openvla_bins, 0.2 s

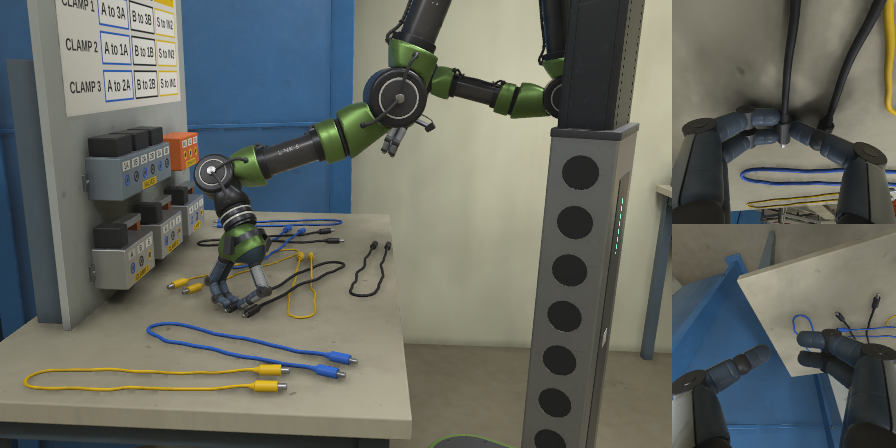R 143 -190 1620, -39 87 31, -22 24 -95, 26, tips 0 -22 129, 12 21 131, -12 21 131. L -177 151 1046, -12 99 8, 85 15 -50, 8, tips 0 13 127, 12 -12 128, -12 -12 129. Base. Camera 405, 1 -97 -25

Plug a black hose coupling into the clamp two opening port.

128 128 128 128 128 128 53 128 128 128 128 128 128 128 128 128 128 124 127 128 128 128 0 128 128 128 128 128 128 128 128 128 128 128 128
